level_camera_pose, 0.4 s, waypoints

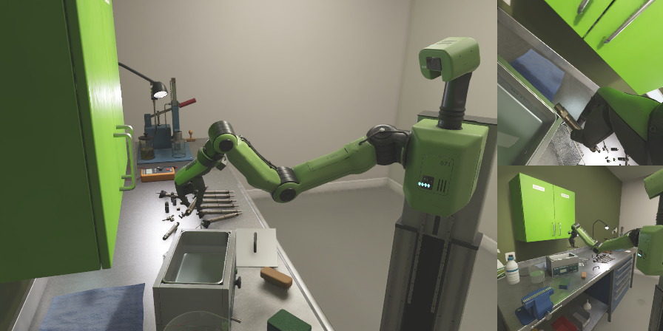R -156 456 983, 7 98 20, -100 7 0, 4, tips 18 33 124, 16 58 126, 7 45 63, -10 43 56. Camera 701, 0 33 94, 100 -1 0
R461614496507598520400507500004t500500500i500500500m500500500r500500500

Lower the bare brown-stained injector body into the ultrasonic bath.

R468614471507599511402509482000t501528488i505472486
